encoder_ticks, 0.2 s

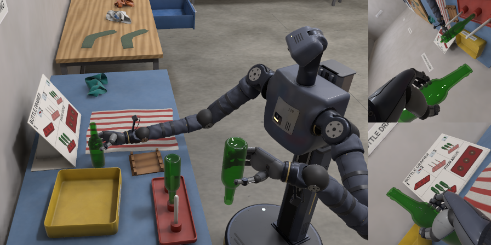R joints 36 23 -5 51 9 3 102, 789 -415 110, 89 46 0, 46 -89 0, 54, tips 15 11 124, 21 80 125, 4 81 125, -13 81 121, -27 87 109. L joints 39 59 -4 112 100 -46 -106, 578 281 440, 99 -14 0, 14 99 0, 54, tips 16 -12 124, 21 -81 125, 4 -81 125, -12 -81 122, -27 -80 109. Torso joints 665. Base. Camera 1077 889 1163, -40 -71 -58, -88 47 2
2456,2305,1987,2623,2153,2081,3210,54,15,11,124,21,80,125,4,81,125,-13,81,121,-27,87,109,2487,2718,2008,3327,3188,1526,843,54,16,-12,124,21,-81,125,4,-81,125,-12,-81,122,-27,-80,109,665,0,0,2048

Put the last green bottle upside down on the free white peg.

2450,2315,1992,2675,2160,2035,3209,39,16,35,120,21,67,123,4,74,124,-13,77,121,-27,88,110,2487,2681,2007,3305,3241,1491,772,39,15,-37,120,21,-68,124,5,-73,123,-12,-77,122,-27,-81,110,665,0,0,2048
